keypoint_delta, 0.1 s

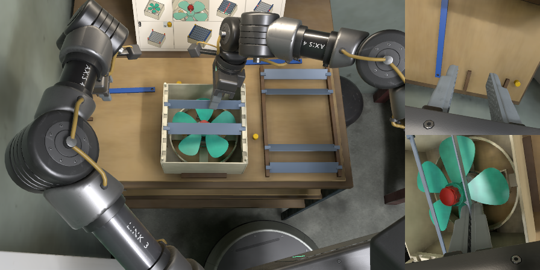R 40 913 385, -24 89 -39, 0 40 92, 1. L -214 848 396, 0 100 0, 1 0 -100, 37. Base. Camera 1045, 1 95 31, 100 -1 0

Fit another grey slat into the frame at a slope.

R499501500501494489501503509 L500500500501499504501499495 B500500500
